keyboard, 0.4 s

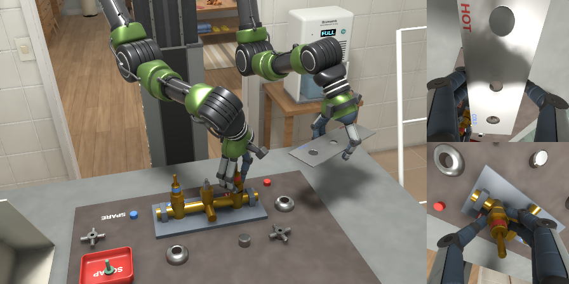R 32 598 797, -4 100 -5, -60 -7 -79, 27, tips 0 -24 145, 12 21 146, -12 20 146. L 282 540 851, 0 100 1, 59 1 -81, 56, tips 0 38 145, 12 -35 146, -12 -35 146. Base. Camera 693, -2 51 86, 100 4 0

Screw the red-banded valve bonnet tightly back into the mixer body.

R> s1 e47 x18 thumb 0 13 -4 index 0 -9 -3 middle 0 -10 -3 L> x15
